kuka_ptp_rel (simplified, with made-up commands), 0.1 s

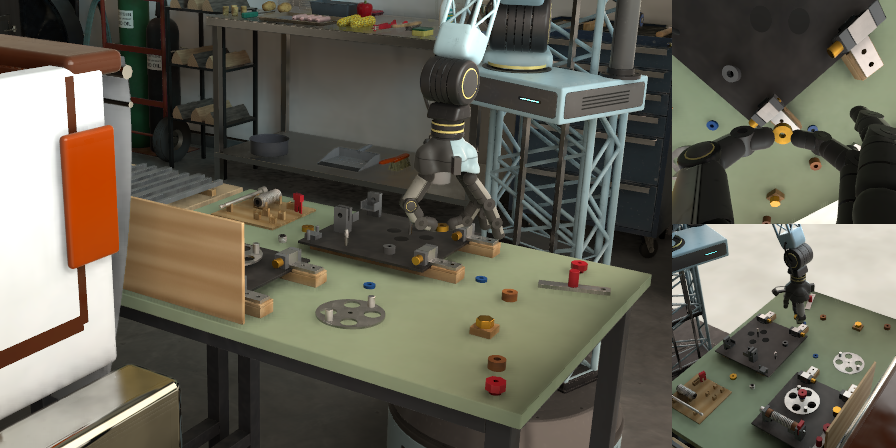R joints -40 41 -12 113 18 28 -140, 574 308 93, -1 1 -100, -90 43 1, 19, tips 0 -24 158, 30 95 176, 0 18 160, -30 99 175. Torso joints 572. Base. Camera 1804 1549 674, -59 -75 -32, -79 61 2

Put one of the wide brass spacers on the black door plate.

PTP_REL {A1 2.27, A2 -1.25, A3 1.21, A4 2.63, A5 -1.16, A6 -1.85, A7 -3.51}
GRIP(3.8)
